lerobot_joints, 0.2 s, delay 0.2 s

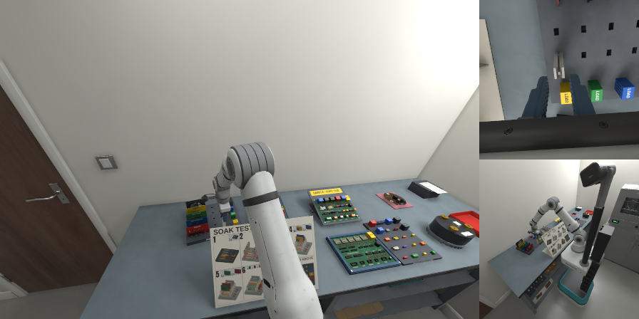R joints -13 38 100 -1 42 -84, 597 127 122, 1 -1 -100, 99 13 1, 26. Torso joints 583. Base. Camera 14 137 791, 86 -13 -49, -15 -99 0
{"j1.pos": -13.5, "j2.pos": 37.9, "j3.pos": 100.3, "j4.pos": -0.6, "j5.pos": 41.5, "j6.pos": -83.5, "grip.pos": 23, "t1.pos": 583.4, "forward.pos": 0.0, "left.pos": 0.0, "turn_left.pos": 0.0}

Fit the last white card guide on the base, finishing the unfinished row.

{"j1.pos": -13.8, "j2.pos": 38.0, "j3.pos": 100.5, "j4.pos": 0.0, "j5.pos": 41.0, "j6.pos": -84.2, "grip.pos": 23, "t1.pos": 583.5, "forward.pos": 0.0, "left.pos": 0.0, "turn_left.pos": 0.0}
